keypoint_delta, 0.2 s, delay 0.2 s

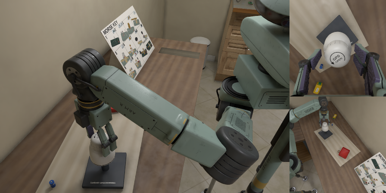R -129 494 402, 0 100 0, 74 0 -67, 74. Base. Camera 664, 0 63 77, 100 0 0

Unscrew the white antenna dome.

R500500500525499477475500523
